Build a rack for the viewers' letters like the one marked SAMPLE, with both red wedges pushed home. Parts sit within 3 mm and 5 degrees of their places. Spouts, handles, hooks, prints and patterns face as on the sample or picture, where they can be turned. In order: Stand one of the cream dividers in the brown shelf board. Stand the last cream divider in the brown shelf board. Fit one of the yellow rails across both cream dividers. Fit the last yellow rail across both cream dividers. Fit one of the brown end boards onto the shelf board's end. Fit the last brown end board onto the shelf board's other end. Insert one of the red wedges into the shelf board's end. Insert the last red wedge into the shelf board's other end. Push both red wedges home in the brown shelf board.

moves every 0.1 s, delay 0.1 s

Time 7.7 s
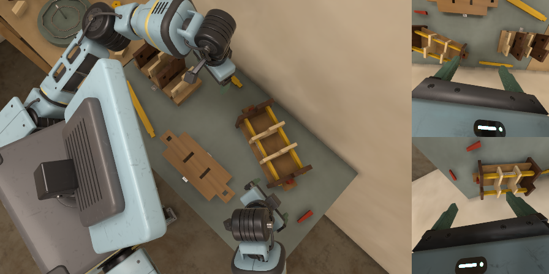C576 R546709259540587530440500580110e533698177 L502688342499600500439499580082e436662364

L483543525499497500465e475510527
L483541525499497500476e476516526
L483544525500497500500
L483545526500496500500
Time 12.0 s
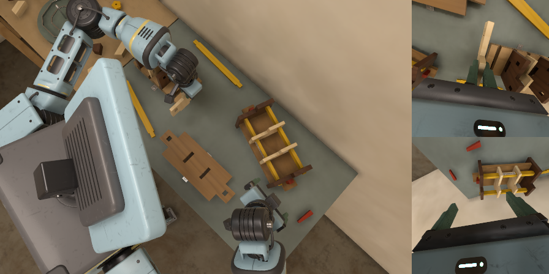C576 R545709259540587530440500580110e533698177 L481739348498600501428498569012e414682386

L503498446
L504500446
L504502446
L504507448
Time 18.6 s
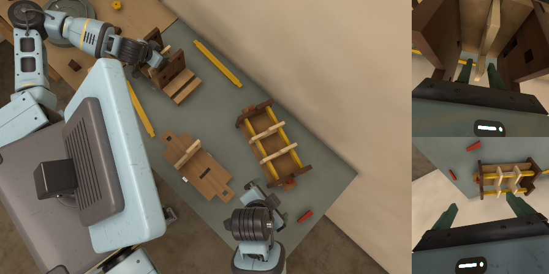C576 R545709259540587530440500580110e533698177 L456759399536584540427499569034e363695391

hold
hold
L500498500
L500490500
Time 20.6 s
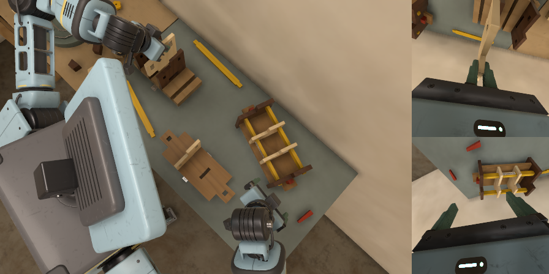C576 R545709259540587530440500580110e533698177 L469696367534586538427499569012e389663387

L519492452e540477482
L519497452500500500500
L519500451500500500500
L519506451
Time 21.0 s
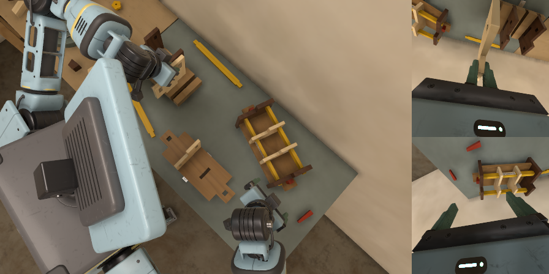C576 R545709259540587530440500580110e533698177 L476693349534586537427499569012e402655381

L519509451
L519513452e540490470
L519516454500500500500
L518520455
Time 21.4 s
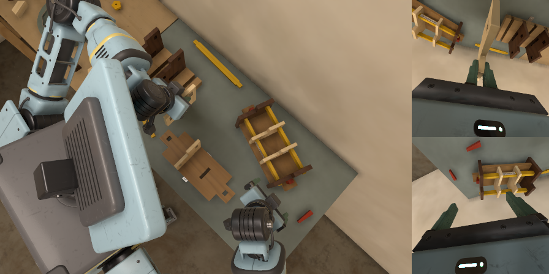C576 R545709259540587530440500580110e533698177 L486697326534586538427499568012e425650366

L517523457
L516527458501501499500
L516530460
L515534463
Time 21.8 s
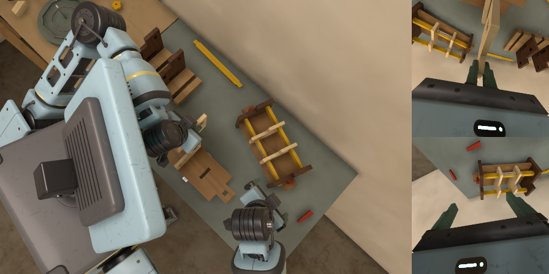C576 R545709259540587530440500580110e533698177 L493708307534586539427498569012e441653352

L513537467500500499500
L511542471e525517471
L510545475501500499500
L507545482
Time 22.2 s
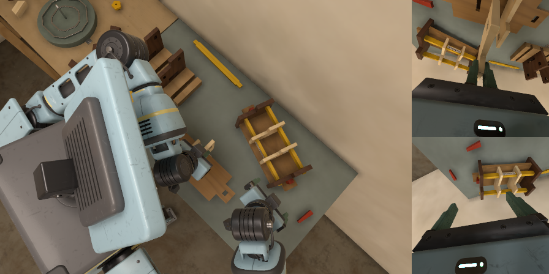C576 R545709259540587530440500580110e533698177 L499725293535585539427499568012e452660339

L504545488500501499500
L502536494500501499500e512526493
L501524497e509527501
L501512499
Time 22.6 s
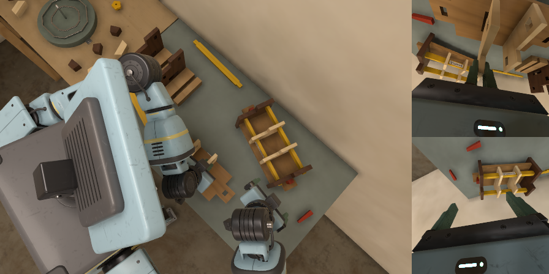C576 R545709259540587530440500580110e533698177 L501742288537584540427499569012e458671335

hold
hold
hold
L500503500500500499500
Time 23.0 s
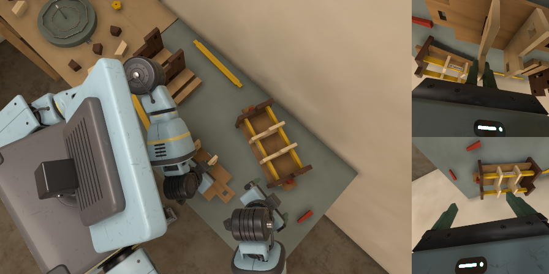C576 R545709259540587530440500580110e534698177 L501744288537584540428499569012e458673335

L502507500501500499500
L501509499
L501509499
L500509500
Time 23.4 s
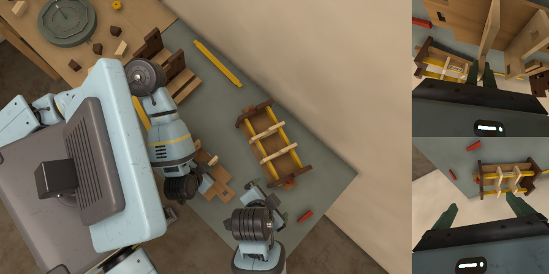C576 R545709259540587530440500580110e534698177 L502746288538583540428499569012e459674335

L500508501
hold
hold
L499501500
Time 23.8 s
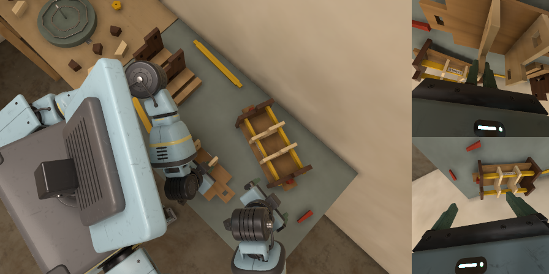C576 R545709259540587530440500580110e534698177 L502749288538584540428499569012e459676334

hold
R500500501501500500488 L499501500500500500520
R498498504502502502500
R495495508505503503475
R491492514508504505500
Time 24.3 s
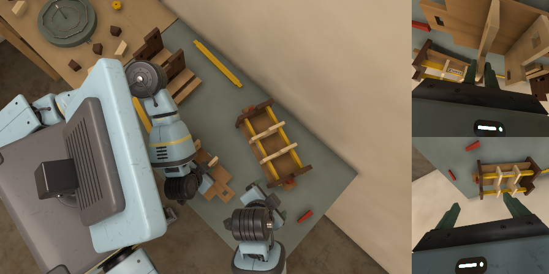C576 R545708260539587531442497581092e534698178 L502750288538584540428500569031e459676335

R489490518510505508466
R488489521512507509500
R487488522513507509477 L500498499
R487488522513507509500 L496491496e500502501
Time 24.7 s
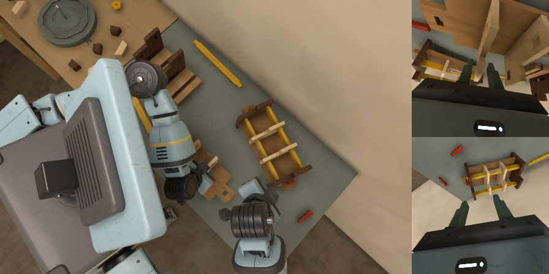C576 R540704268533585542450478584044e536699183 L502750288538584540428499569032e459676334

R487487522513507509496 L492482493e499497500
R487488522513507509500 L489472494500498499500e497489500
R487488522513506509500 L489465500500495499500
R487487522513506509500 L494469520499490499500
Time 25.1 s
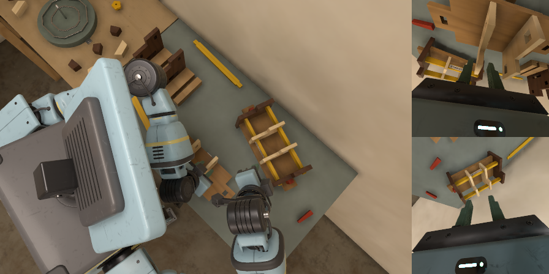C576 R534698278526580555464456582036e537699189 L498740286538583541426500568032e458672335

R487486523513507509500 L499478540498485499500
R488487523513507509500 L501490552498483498500
R488487523513507509500 L502499556498483498500
R489488520512507509500 L502505555498484498500
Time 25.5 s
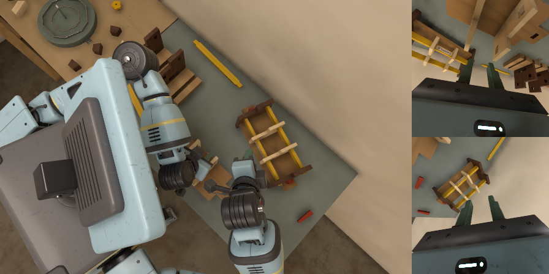C576 R530693286522572565477439576036e538700194 L497732300531584545415503553032e453669345

R490488518511506508500 L502507554498484498500
R491491515509504506500 L501509554499484498500
R494494510506503504500 L502510553499484498500
R497497505 L502511553498484499500
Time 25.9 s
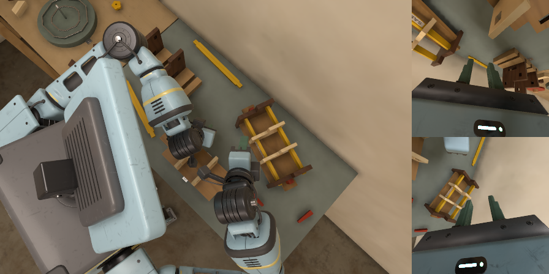C576 R525688295520563575492425565036e539702200 L498736327521584550404507528032e443673363

L502512552498484499503
L502513552498484498500
R500501500501500500500 L502514552499484498500
L501514552499484498500
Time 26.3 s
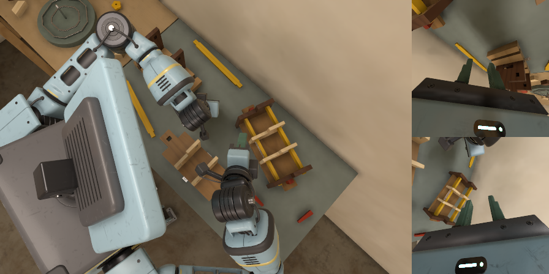C576 R524687295520562576494424564036e539702201 L498741347511585551401509507035e437676370

R501500500500500500500 L501515551498484498500
L502516551498484498500
R500500500 L502517551498484498500
L502517550499484498500
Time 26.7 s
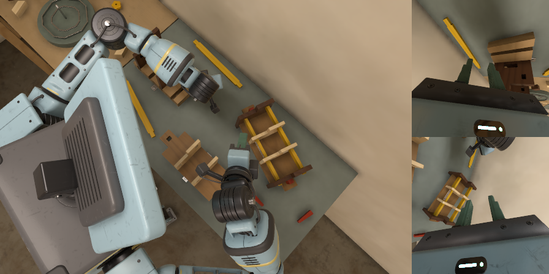C576 R525688295520562576494423564036e539702200 L499748372500587550403512479035e430684377

L502518550499484498500
L502519550499484498500
L502521549498484497500
L502523546498485497500
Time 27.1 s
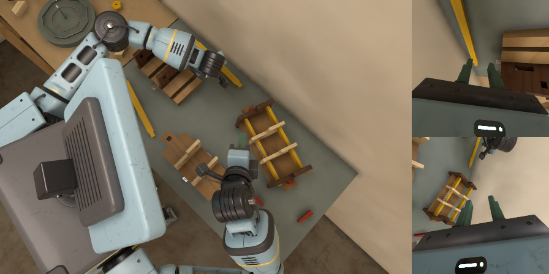C576 R525688295520562576494423564036e539702200 L499755391491588547410513458035e430689378

L502524541499486498500
L502521530499489499500
L502515519500493499500
L501507509500496499500
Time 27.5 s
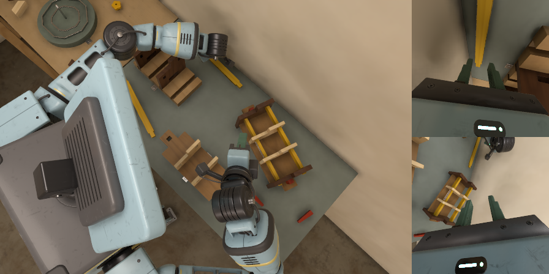C576 R525688295520562576494423564036e539702200 L499766410483589542422514439035e435698374

hold
L501500500
hold
hold
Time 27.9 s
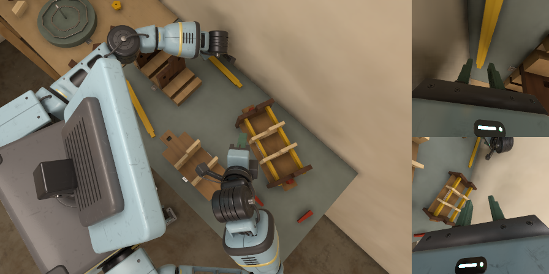C576 R525688295520562576494423564036e539702200 L499767411483589541424515437035e435699374

R497502505 L498508503
R493503512 L496517507
R489505519 L493524510
R488505521 L494524511500501501500
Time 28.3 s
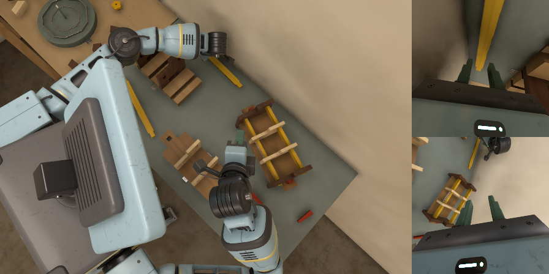C576 R523689299520562576494423564036e539702203 L498772413483589541424515437035e435701374

R489505518e501498518 L495519509
R492504513e500497512 L498514505
R496502507 L499507503
hold
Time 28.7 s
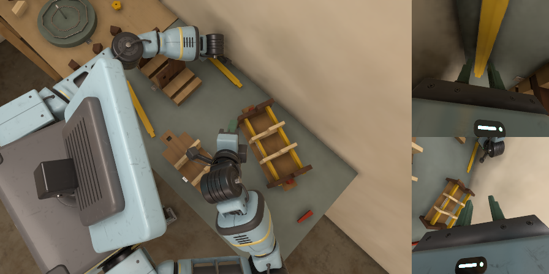C576 R518690306520562576494423564036e539701211 L496780416482589542423514438035e436707372

hold
hold
L500499500500500500465
hold
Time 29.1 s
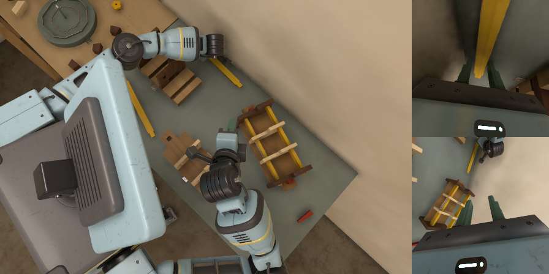C576 R518691306520562576494423564036e539702212 L496780416482589542423514438034e436707372

hold
hold
L500495500
L500485500
L502474493497499498500
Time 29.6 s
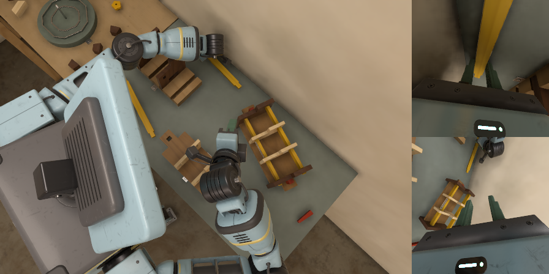C576 R519691306520562576494423564036e539702211 L496778416482589542423514438025e435705373

L505467479492497497500
L507463468489496496500
L509464460487495496500
L508465456485495496500e496479504
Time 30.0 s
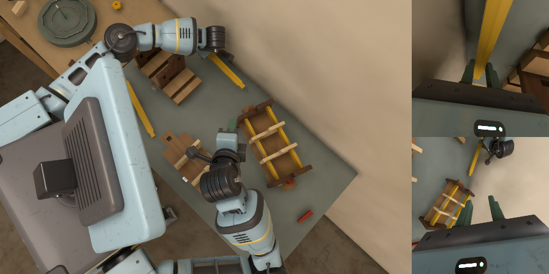C576 R518691306520562576494423564036e539702211 L498766409485593533425511434025e433698376

L506466454484495497500
L504466453484496498500
L502467453485497498500
L499467453485497499500
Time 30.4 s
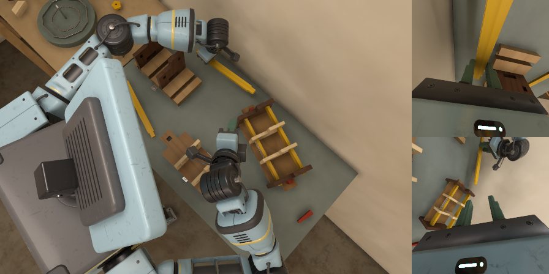C576 R518691306520562576494423564036e540702212 L501751389488599510430499428025e431690377

R500500500 L496467452485497501500
L493468452485498502500
L489469452485499502500
L485471453486500503500
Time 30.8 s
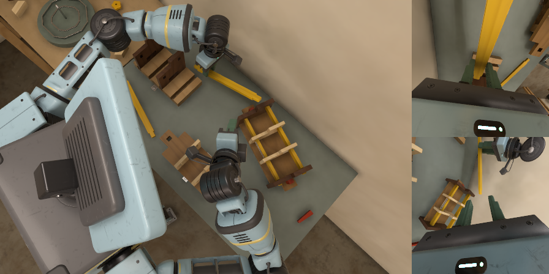C576 R518691306520562576494423564036e540702212 L500737369488599489433484427025e429686378

L482471452486501505500
L479474454487502506500
L476477457488502506500
L477482464490502506500e494497503
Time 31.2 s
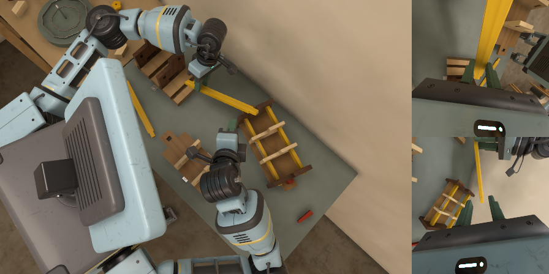C576 R519691306520562576494423564036e540702212 L491723347481593469434465434025e427684380

L481488472492502505500e496497502
L488493483495502504500
L495498493
L499500499499500500500
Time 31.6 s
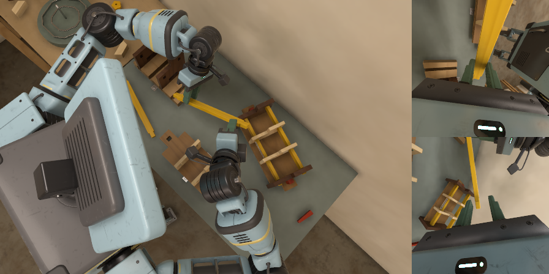C576 R518691306520562576494423564036e540702212 L484719337475589461434455439025e426683380

hold
L500500500
R501504503500500501500
R503512508501500503500
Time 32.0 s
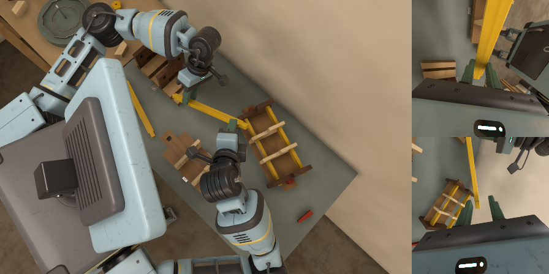C576 R518691306520562576494423564036e540702212 L484719337475588461435455440025e425683380

R505520513502500504500
R506523516503501504500
R505521516502501504500
R504516514
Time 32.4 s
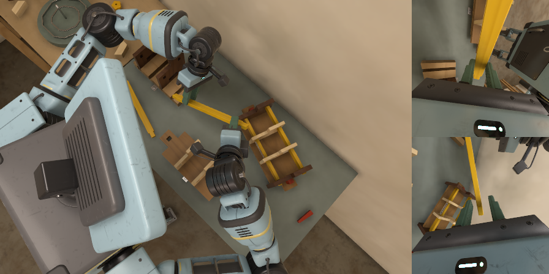C576 R521699312517561578499421562036e538710213 L484719336475588461435455440025e425683380

R503508509
R501503504
hold
hold
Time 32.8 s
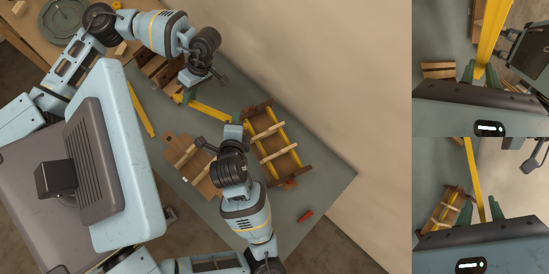C576 R522702315516561578500421562036e538711214 L484719337475588461434455440025e425683380

R500500500500500500464
hold
hold
hold
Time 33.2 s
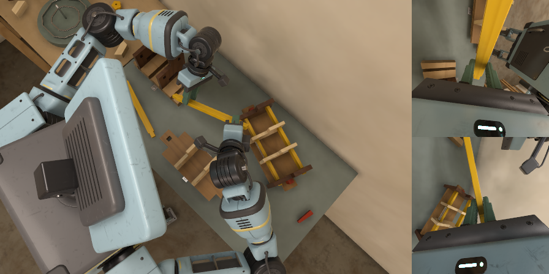C576 R522702315516561578500421562012e538711214 L484719337475588461435455439025e425683380

hold
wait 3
L500500500500500500510
L500500500500500500505
hold
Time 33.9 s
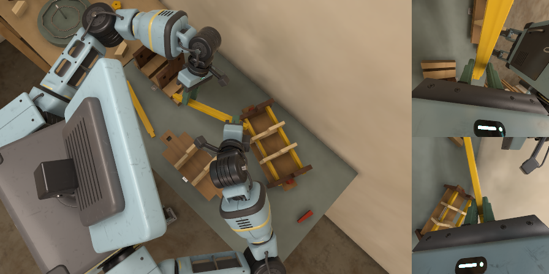C576 R522702315516561578500421562012e538711214 L484719337475589461435455439033e425683380

hold
L501495502
L504486506
L507478509500502500500e506485493
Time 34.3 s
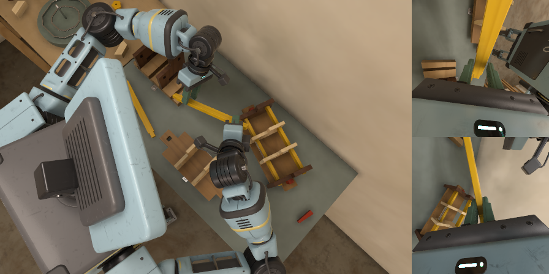C576 R522702315516561578500421562012e538711214 L485716338475588461435455439030e426682380

L508473510500504499500e506478491
R502503495500501501500 L506481503501508497500e507481491
R505508488498502504500 L502497493501513495500
R511514478496503508500 L499510486502517494503
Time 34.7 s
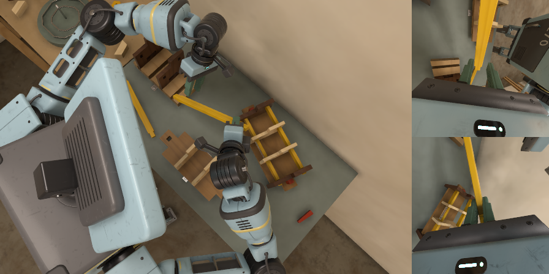C576 R522703314516561577501422562012e538711213 L487709340474589463428457445030e428676377

R516520468494504511500 L498514484502518494500
R520523460493505512500 L498513483502518494500
R521522457492505513500e494501456 L498513483501518494500
R522520455491505514500e493497456 L497513483501518494500
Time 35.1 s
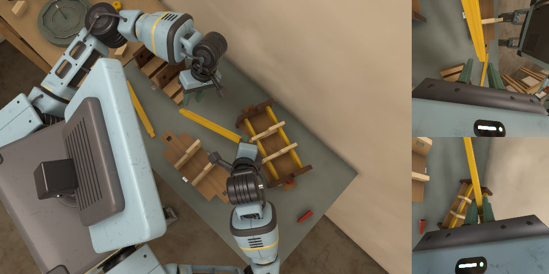C576 R531713297509572569519431569012e536714195 L486715332474593474411466469033e431678375

R523516454491506514500 L497513484501517494500
R523514453491506514500 L498513484501517494500
R523511453492506514500 L499513484501518493500
R523510453492505514500 L499513484502518493503
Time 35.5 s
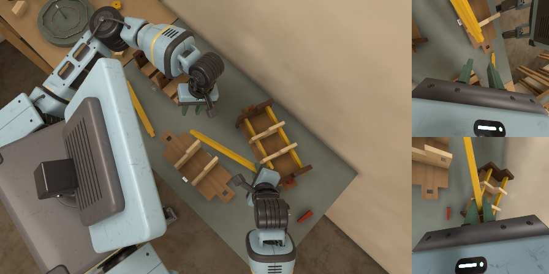C576 R539719279500580560536444574012e533713182 L486720326477595481404474490033e433680374

R523510453492505514500 L498513484502518494500
R523511453491506514500 L498513484501518494500e506502495
R522514454491506514500 L499513484501517494500
R520520457491506514500 L499513483501517494500
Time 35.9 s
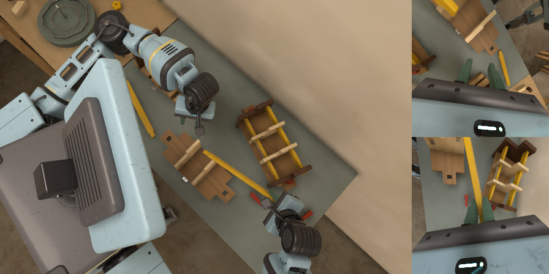C576 R551724257486586549554465576012e527708167 L485726318483598490403485519036e436682372

R518529462491506514500 L499514483502518494500
R513538470491505514500 L499513484502518494500
R507546481492505514500 L499512484501518494500
R501546491492505513500 L499513484501517494500
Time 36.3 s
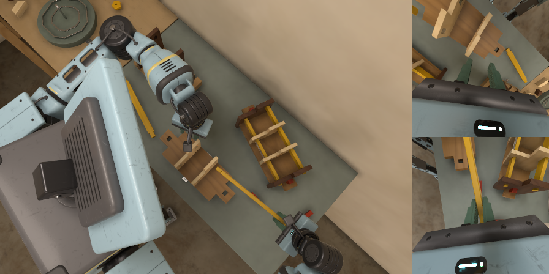C576 R556740243471587540565488575012e525711164 L485732311489599496411492544036e439684370

R496538499493505510500 L499513483501517494500
R493526505496503507500 L498514483501518494500
R490511509499501503500 L499515484501517494500
R491502508 L499520488501512495500
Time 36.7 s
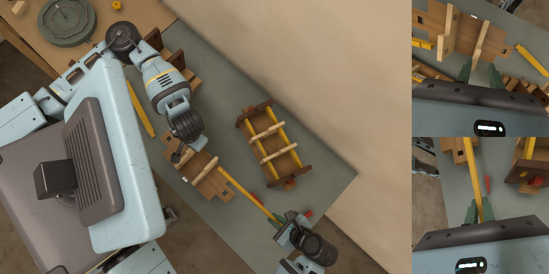C576 R554752244463586536569500572012e525715166 L484737304497600499423498563036e441686368

L499526494
L500527499500501500500
L501521500
L500513500
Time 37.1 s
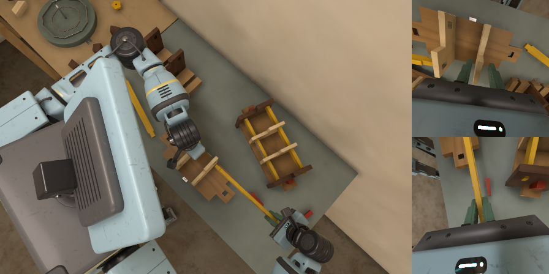C576 R553752246463586536569500572012e526715167 L484748302500600500428500569036e443693367

hold
L500501500
hold
R500500501 L500500500500500500464
hold
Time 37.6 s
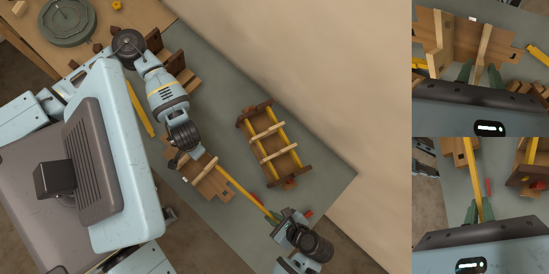C576 R553752246463586536569500572012e526715167 L484750302500600500428500569036e443694367

hold
hold
hold
hold
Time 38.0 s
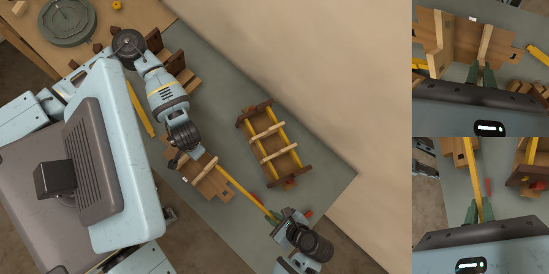C576 R553752246463586536569500572012e526715167 L484750302500600500428500569012e443694367

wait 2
R496500502499501500500
R493501504499502500500
R491501506
R491500507
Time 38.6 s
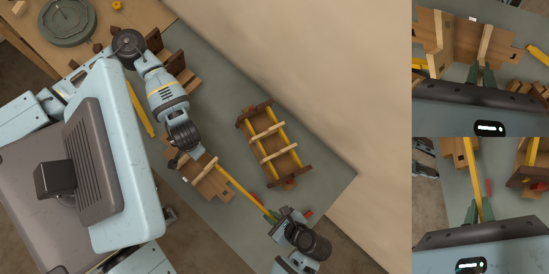C576 R551752247464586535570500571012e525715167 L484750302500600500428500569012e443694367

R492500508
R491500509
R489499510
R487499512e502499502
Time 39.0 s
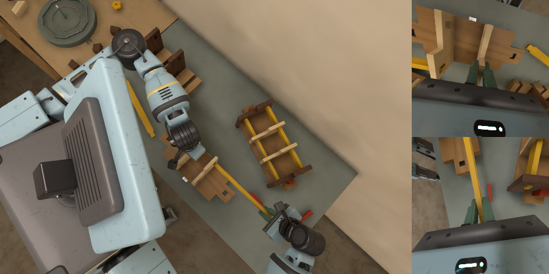C576 R547752250464586535571500571012e526716168 L484750302500600500428500569012e443694367

R485500515 Le500496500
R482500517500500499500
R482499518
R483500517
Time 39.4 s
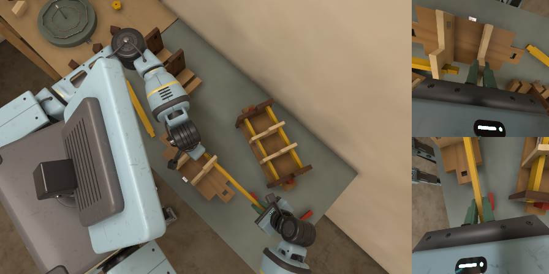C576 R541752256465586536571500570012e527716169 L484750302500600500428500569012e443693367

R486500514
R488500511
R489500510
R489500511
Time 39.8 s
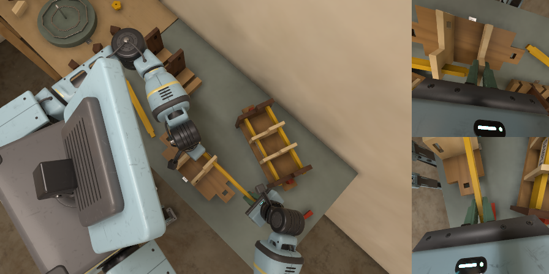C576 R535752262465586536571500570012e528718172 L484750302500600500428500569012e443693367

R488500512
R486500513
R482500517
R479500520
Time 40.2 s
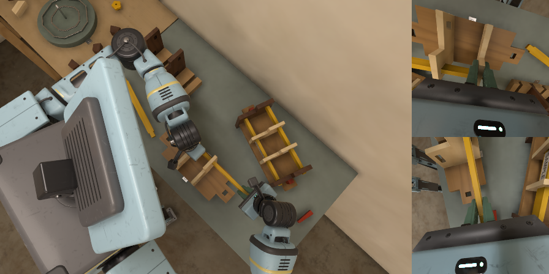C576 R529752268465586536571500570012e529720176 L484750302500600500428500569012e443693367

R478500521
R478499521
R480499519
R484500515
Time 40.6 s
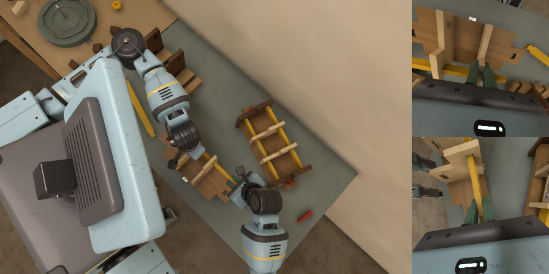C576 R519752278465586536571500570012e531725186 L484750302500600500428500569012e443693367

R491500508
hold
hold
hold
